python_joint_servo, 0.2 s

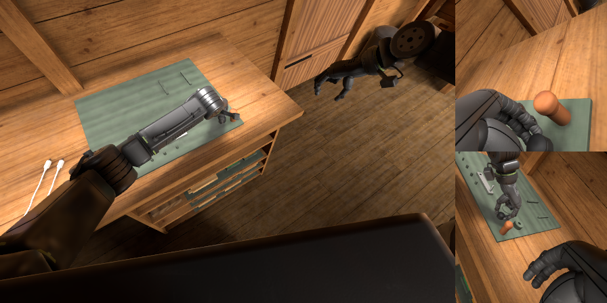R joints 83 78 -89 96 111 -54 -40, 500 -360 1032, 0 0 -100, 64 77 0, 42, tips 13 12 105, 20 66 105, 6 66 105, -8 34 56, -18 33 50. L joints 52 6 -68 69 25 -61 43, 589 -62 871, 0 0 -100, -94 34 0, 19, tips 13 -23 105, 20 -55 105, 5 -54 106, -8 -34 51, -17 -33 47. Torso joints 790. Base. Camera 120 -12 1443, 49 -7 -87, -15 -99 0
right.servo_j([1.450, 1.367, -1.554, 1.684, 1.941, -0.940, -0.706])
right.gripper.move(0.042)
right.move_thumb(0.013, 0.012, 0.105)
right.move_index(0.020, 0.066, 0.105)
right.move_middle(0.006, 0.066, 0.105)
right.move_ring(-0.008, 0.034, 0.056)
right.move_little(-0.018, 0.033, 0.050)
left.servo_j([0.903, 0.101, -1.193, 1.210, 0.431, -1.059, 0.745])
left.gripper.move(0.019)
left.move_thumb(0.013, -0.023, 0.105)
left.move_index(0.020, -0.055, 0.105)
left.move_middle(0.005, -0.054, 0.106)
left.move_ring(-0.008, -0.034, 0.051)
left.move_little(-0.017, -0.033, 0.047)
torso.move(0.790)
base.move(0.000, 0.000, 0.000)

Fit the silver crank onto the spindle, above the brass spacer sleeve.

right.servo_j([1.464, 1.367, -1.571, 1.684, 1.944, -0.937, -0.708])
right.move_little(-0.017, 0.033, 0.050)
left.servo_j([0.908, 0.102, -1.193, 1.218, 0.435, -1.070, 0.746])
left.gripper.move(0.004)
left.move_thumb(0.013, -0.036, 0.101)
left.move_index(0.019, -0.050, 0.104)
left.move_middle(0.005, -0.047, 0.104)
left.move_ring(-0.008, -0.034, 0.050)
left.move_little(-0.017, -0.033, 0.046)
